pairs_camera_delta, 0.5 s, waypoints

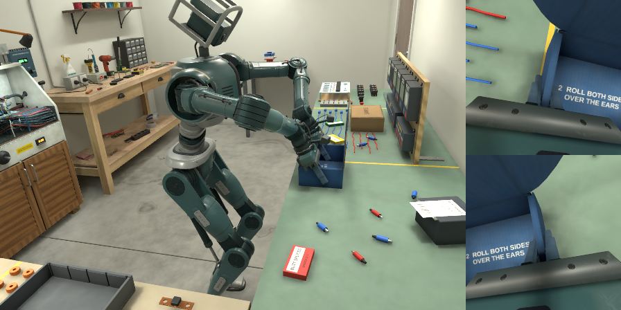R 321 84 1221, 55 82 18, -30 39 -87, 9. L 386 7 1422, 53 83 19, -30 39 -87, 9. Base. Camera 607, -8 -92 -39

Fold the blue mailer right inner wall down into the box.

R: position x=+1 y=+10 z=+4 grip=-2 | L: position x=+1 y=+3 z=+2 rotation rx=+0.0 ry=+0.3 rz=-0.6 grip=-1 | base forward=+0 left=+0 turn_left=+0.0
